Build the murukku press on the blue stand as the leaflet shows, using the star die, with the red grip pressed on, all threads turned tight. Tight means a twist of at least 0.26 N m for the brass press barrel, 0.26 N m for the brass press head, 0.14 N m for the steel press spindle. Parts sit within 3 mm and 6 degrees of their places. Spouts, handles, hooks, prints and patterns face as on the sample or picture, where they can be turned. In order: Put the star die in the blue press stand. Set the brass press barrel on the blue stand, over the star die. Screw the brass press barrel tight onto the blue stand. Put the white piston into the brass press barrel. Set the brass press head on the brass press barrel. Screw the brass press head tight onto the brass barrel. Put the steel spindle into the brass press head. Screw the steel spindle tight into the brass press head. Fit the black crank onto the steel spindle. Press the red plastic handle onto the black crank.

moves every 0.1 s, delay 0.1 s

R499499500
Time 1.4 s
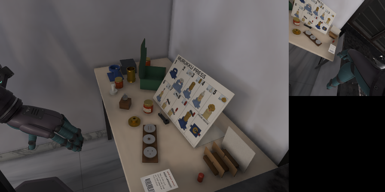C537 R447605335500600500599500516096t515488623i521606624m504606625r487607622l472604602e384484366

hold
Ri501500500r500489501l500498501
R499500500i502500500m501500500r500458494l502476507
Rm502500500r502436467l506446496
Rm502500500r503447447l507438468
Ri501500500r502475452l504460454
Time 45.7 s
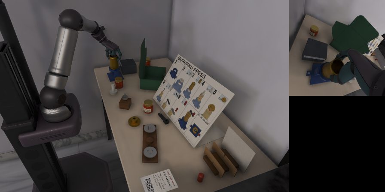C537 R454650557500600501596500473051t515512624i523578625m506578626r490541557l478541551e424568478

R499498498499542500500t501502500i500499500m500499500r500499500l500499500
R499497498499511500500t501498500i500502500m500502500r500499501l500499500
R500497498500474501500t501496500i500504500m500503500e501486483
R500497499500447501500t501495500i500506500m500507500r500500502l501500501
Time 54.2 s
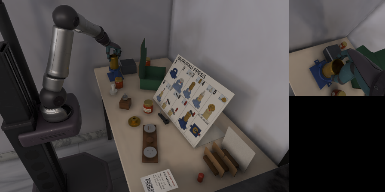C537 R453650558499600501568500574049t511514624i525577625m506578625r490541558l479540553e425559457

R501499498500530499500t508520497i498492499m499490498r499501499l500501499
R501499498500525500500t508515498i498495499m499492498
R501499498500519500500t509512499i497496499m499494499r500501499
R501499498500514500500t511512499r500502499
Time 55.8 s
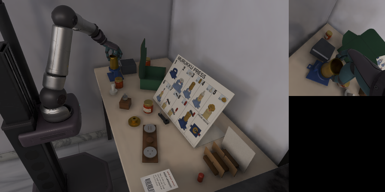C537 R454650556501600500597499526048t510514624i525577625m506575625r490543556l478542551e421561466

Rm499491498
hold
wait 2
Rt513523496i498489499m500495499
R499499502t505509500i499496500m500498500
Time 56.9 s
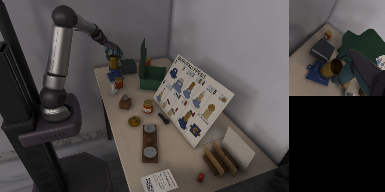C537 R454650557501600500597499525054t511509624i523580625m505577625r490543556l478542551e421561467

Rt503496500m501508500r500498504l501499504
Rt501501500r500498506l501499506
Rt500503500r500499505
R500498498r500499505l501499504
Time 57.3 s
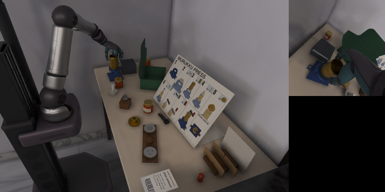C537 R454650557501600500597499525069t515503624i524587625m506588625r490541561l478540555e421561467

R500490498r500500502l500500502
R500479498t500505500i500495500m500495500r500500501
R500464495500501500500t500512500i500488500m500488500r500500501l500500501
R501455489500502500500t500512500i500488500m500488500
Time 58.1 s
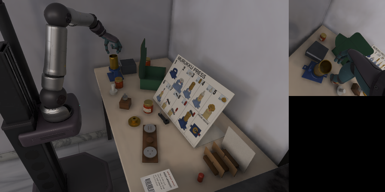C537 R455636549500600500598500521043t515515624i524573625m506574625r490540566l479539560e416557456

R502530443500502500500t500503500r500500501
R501534444500502500500t500504500i500499500m500498500
R500536445t500510499i499495499m500495499r501500499l500500499
R500538447t501522495i499489498m500489497r500500497l500500498
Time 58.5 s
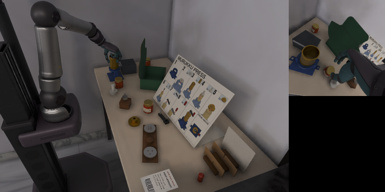C537 R457643532500600500598500518037t515519624i524571625m506572625r490540566l479539560e410553444

R500538451500501500500t500503500i500498500m500498500r500500499l500500499
R500536456t500494501i501504501m500504501r500500501l500500501
R499530467
R499523478
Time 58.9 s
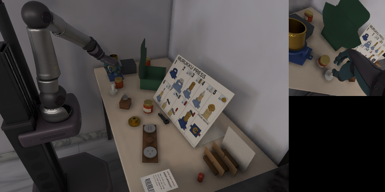C537 R457656514500600501599500516018t516532622i523565625m506565624r490540565l479539558e406552438

R500514488i500502500
R500507494
hold
hold
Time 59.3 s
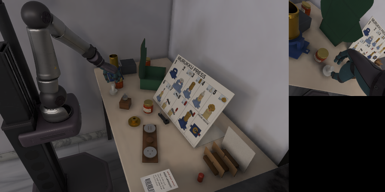C537 R457664507500600501599500516034t515522624i524571625m506571625r490540566l479539560e406552438

hold
hold
hold
R501500499
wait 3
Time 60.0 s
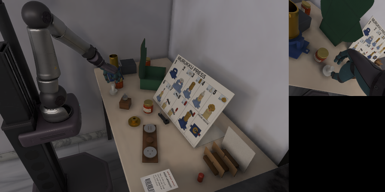C537 R457664507500600500599500516034t515522624i524571625m506571625r490540566l479539560e406552439

R500506499
R500513498
R500518498
R499517498
R499511498500500501500
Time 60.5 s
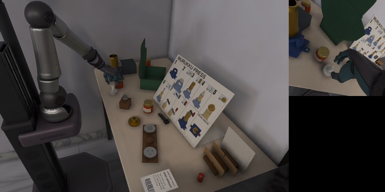C537 R457668506500600500599500516034t515522624i524571625m506571625r490540566l479539560e408553441

hold
hold
R500500499
hold
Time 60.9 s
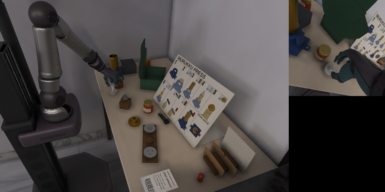C537 R457671506499600500599501516034t515522624i524571625m506571625r490540566l479539560e410553443

Rt500506500i500494500m500494500
R500500499t500512500i500488500m500488500
R500501499i500488500m500488500
Rt500501500i500499500m500499500
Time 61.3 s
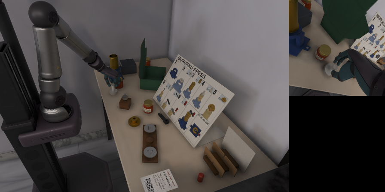C537 R457671506499600500599501516019t515529624i524564626m506563625r490540566l479539560e410553443

R500500499t500505499i499498499m500498499r500500498l500500499
Rt501509497i499497498m500497498r500500497l501500497
Rt501512497i499493498m500494498
Rr500500497
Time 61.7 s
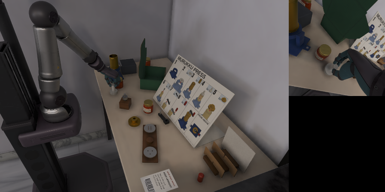C537 R457671506499600500599501516013t516533624i523561625m506561625r490540564l479539558e410553444

Rt500509498r500500497l501500497
hold
Rr500500497
Rt501509497r500500497l500500498
hold
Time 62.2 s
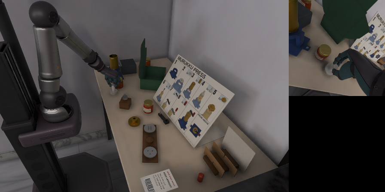C537 R457671506499600500599501516013t515533624i524561625m507561625r491540561l480539555e410553444

hold
R498489497r499501498l500501498
R496476496
R489461493500501499500
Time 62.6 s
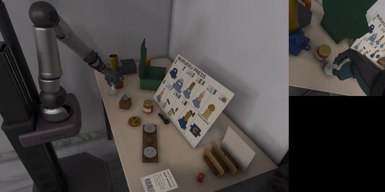C537 R457671506499600500599501516013t515533624i524561625m507561625r490540558l479539553e410553443

R482451493
R481444502r500502499l500501499
R485441514
R491442528500499500500
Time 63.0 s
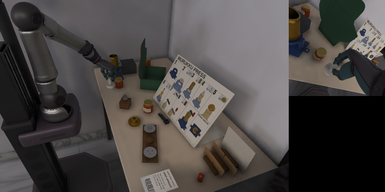C537 R452655505500600500599500515013t515533624i524561625m507561625r490541557l479540551e399552430

R496445538
R501450545500498500500
R504455549
R506460553500498500500
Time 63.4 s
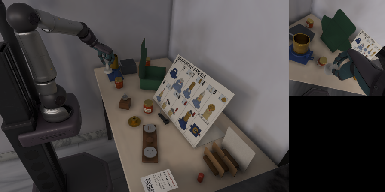C537 R450638515501600500599499516013t515533624i524561625m507561625r490542556l478541551e399552430

R507465556500498500500
R507473560500498500500
R507481561500498500500
R505496558500497500500
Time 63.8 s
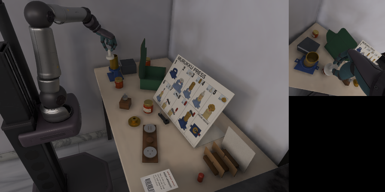C537 R452624534500600500598500518013t515533624i524561625m507561625r490542556l478541551e409553443

R503509551
R500519535501498500500
R499521520
R499514507
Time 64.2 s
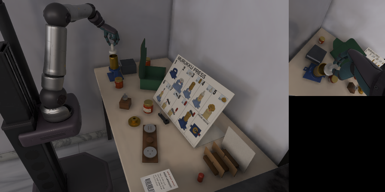C537 R454624555500600499598500521013t515533624i524561625m507561625r490542556l478541551e417558460

R499507501
hold
hold
hold
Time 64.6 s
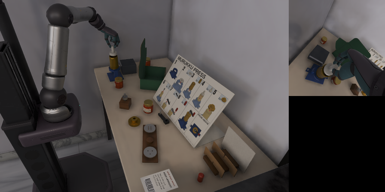C537 R454628557500600500598500521013t515533624i524561625m507561625r490542556l478541551e418559462

R499502498
R498507498
R499513499
R499517499
R500519499
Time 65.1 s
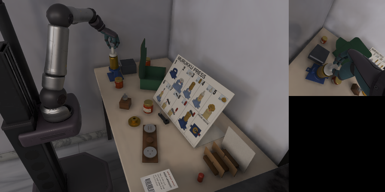C537 R453630557500600500598500521013t515533624i524561625m507561625r490542556l478541551e418559462

R499519498
R499520498
R499519499
R500519499
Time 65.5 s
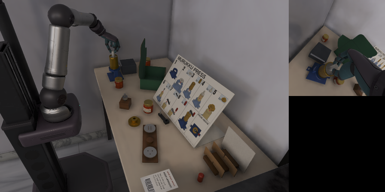C537 R453637557500600500598500521013t515533624i524561625m507561625r490542556l478541551e418560464

R500516499
R499511499
R499505499
hold
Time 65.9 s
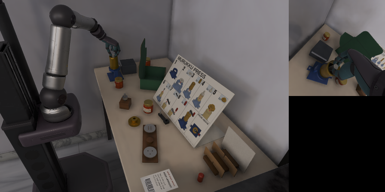C537 R453644557500600500598500521013t515533624i524561625m507561625r490542556l478541551e419561466

hold
hold
R499498498500499500500t500504499i500498500m500497499
Rt501500500i500499500m500499500
Rt500498500i500502500m500502500
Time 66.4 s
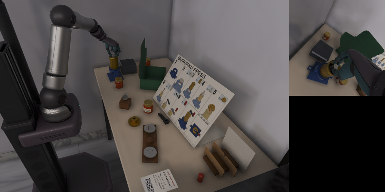C537 R453645557500600500598500522013t515533624i524561625m507561625r490542556l478541551e419561466

R500498499t500498500i500502500m500503500
R500498499501501500500
Ri500501500m500502500r500500501l500500501
Rt500499500i500501500r500500503l500499503
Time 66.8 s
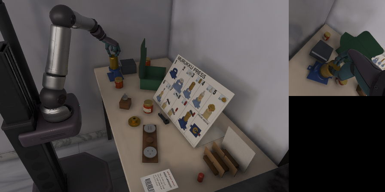C537 R453644557500600500598500522018t516530624i524563625m507564625r490542556l478541551e419560466

Ri500501500r500500503
Rr500500503l500500503
R499497499l500500502
R499488498500499499500r500499501
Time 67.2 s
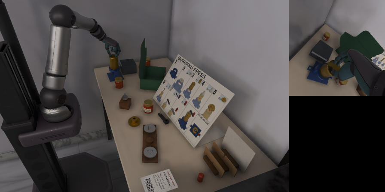C537 R453644557500600500598500521019t516530624i524564625m507564625r490542559l478540554e419560465

R500477494500496499500t500494500i500506500m500506500r500499501
R502468481500488500500t499485500i500515500m500515500r500500502l501500502
R504465466500480500500r500500502
R506470454500476500500r500500503
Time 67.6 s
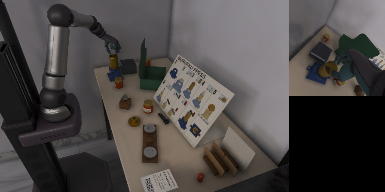C537 R454638555501600500596499526030t515524624i524569625m507570625r490541561l478540555e418558461

R508477449500477500500l500500502
R509486448500480500500r500500502
R511492449500483500500r500500502
R512498449500486500500
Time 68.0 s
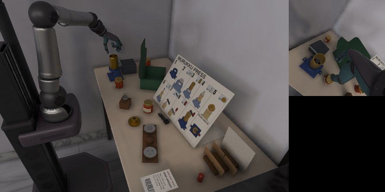C537 R456630541500600500587500549049t514515624i524579625m507579625r490541564l478540558e409552441

R513501450500488500500r500499501l500499501
R513505450500490500500r500499501
R513507450500492500500
R514510448500493500500l501500501
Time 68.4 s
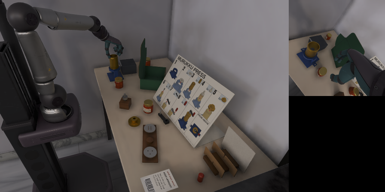C537 R460629524500600501577500563049t515515624i524579625m507579625r490541565l478540559e397552429

R515512446500494500500
R517515444
R518518443499497499500
R520520441
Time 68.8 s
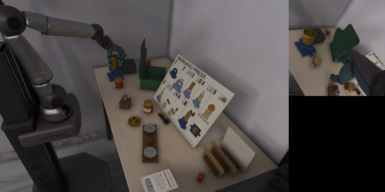C537 R465633506500600501572499569049t515515624i524579625m507579625r490540566l479539560e389553423

R520522440
R521524439500501500500
R521525440500503500500
R522527441499505500500
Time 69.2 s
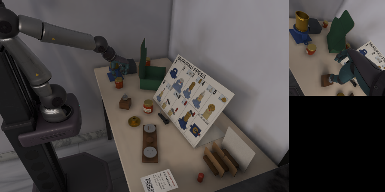C537 R473641483500600501571499570049t515515624i524579625m507579625r490540566l479539560e386554421

R523527442499506500500
R523528443499507500500
R523528444499508500500
R523529447499509499500
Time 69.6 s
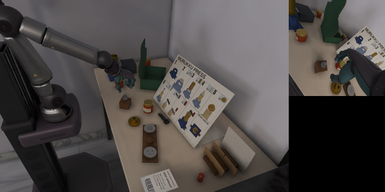C537 R481651463500600501576499565049t515515624i524579625m507579625r490540566l479539560e390553423

R523530450499510499500
R521532456499511499500
R519534463499511500500
R513532475499508500500
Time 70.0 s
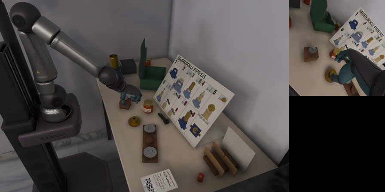C537 R488660447500600501582499557049t515515624i524579625m507579625r490540566l479539560e402552433

R508527485
R503517494500502499500
hold
hold
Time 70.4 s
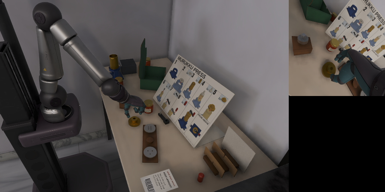C537 R493671438500600500587500549049t515515624i524579625m507579625r490540566l479539560e416553441

hold
hold
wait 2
R498500501
hold
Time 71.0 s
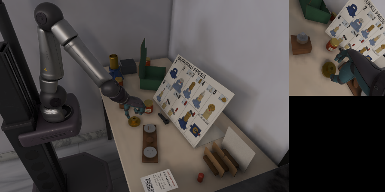C537 R493672438501600500587499549049t515515624i524579625m507579625r490540566l479539560e416553441

hold
hold
hold
R500507499
R500514499
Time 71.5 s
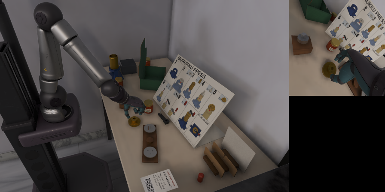C537 R492672439501600500587499549049t515515624i524579625m507579625r490540566l479539560e416553441

R500519499
R500518499
R500512499
hold
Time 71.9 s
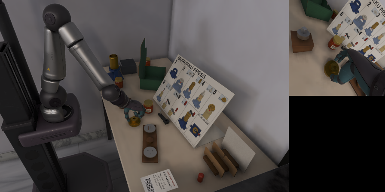C537 R493677439500600500587500549049t515515624i524579625m507579625r490540566l479539560e422555443

hold
hold
R499500500t500506500i500494500m500494500
Rt500512500i500488500m500488500
R499500500500500501500i500488500m500488500
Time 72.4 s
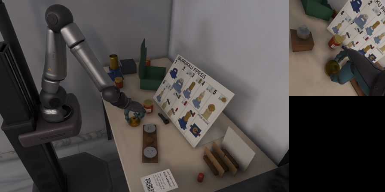C537 R493679438501600500587500549048t515515624i524578625m507579625r490540566l479539560e424556444

Rt501500500i500499500m500499500
Rt501505499i499499499m500500499r500500499l500500499
Rt502515496i499495498m499495497r500500497l500500497
Rt502526493i498487497m499487496
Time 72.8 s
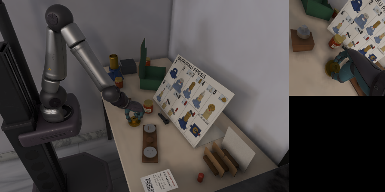C537 R492679439500600500587500549034t515522624i524570625m507571625r490540566l479539560e424556444

Ri499487497r500500497
Ri498486497r500500497l501501498
Rl501501498
Rr500500497l501501498
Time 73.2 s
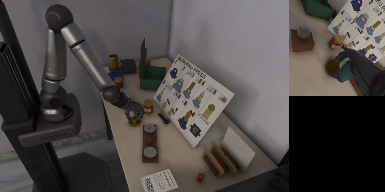C537 R493679439500600500587500549028t515525624i524569625m506569625r490540562l479540557e424556444

Rt502523493r500500497l500500498
hold
R499498499500499500500r500501497l500500498
R499490500500498500500
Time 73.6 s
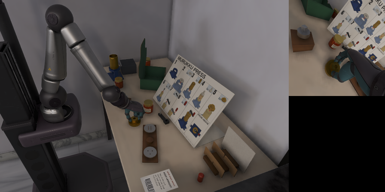C537 R493679439500600500587500549028t515525624i523569625m506568625r490540559l479540554e424556444

R498480501500495499500
R496470506500487499500r499501499l500501498
R493465510501479500500
R490463517500473500500
